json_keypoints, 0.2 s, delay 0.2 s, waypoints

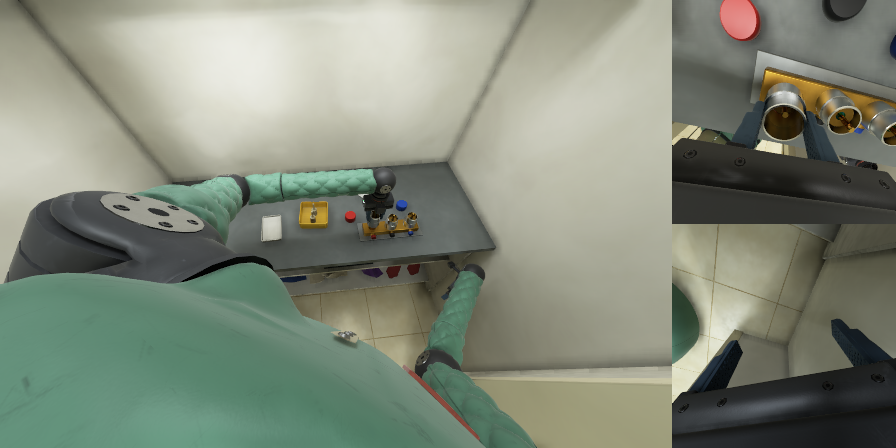R 732 -232 577, 0 0 -100, 95 -30 0, 110. L 671 219 918, 0 0 -100, 67 -74 0, 46. Base. Head 34 55. Camera 123 44 1678, 46 31 -83, 56 -83 0
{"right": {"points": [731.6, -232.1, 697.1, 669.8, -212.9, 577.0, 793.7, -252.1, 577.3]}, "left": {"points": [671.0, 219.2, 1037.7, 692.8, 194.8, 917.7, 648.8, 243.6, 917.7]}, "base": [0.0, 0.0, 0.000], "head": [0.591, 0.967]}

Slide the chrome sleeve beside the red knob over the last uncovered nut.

{"right": {"points": [731.7, -232.3, 697.4, 669.9, -213.0, 577.2, 793.8, -252.2, 577.5]}, "left": {"points": [671.4, 219.3, 1010.0, 689.3, 198.3, 889.9, 651.9, 239.8, 890.1]}, "base": [0.3, 0.1, 0.000]}
